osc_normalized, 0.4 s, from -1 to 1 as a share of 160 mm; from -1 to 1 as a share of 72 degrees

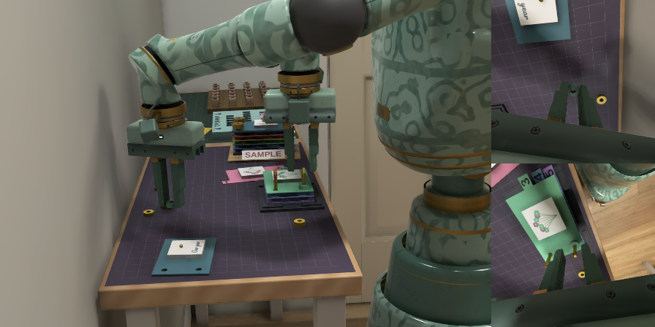R 337 120 72, 0 1 -100, -95 31 1, 25. L 556 149 45, -1 0 -100, 86 -51 0, 16. Base. Camera 589 1147 406, -15 -94 -30, -98 17 -5

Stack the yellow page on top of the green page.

[0.112, -0.433, 0.112, -0.002, 0.001, -0.171, -0.20, -0.327, -0.067, 0.320, 0.000, 0.000, 0.000, 0.79, 0.000, 0.000, 0.000]
